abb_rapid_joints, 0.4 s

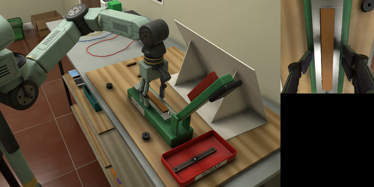R joints -9 110 79 105 68 95 15, 541 -340 90, 0 0 -100, -92 40 0, 62. Torso joints 568. Camera -28 -731 638, 62 49 -61, 60 -80 -3
MoveAbsJ [-9.0,109.7,79.3,105.0,68.0,94.6,14.8], vmax, fine, tool0;
g_MoveTo 61.7;
Set_torso [567.6];

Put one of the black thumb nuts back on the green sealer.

MoveAbsJ [-8.9,110.8,78.4,104.1,66.7,95.4,13.5], vmax, fine, tool0;
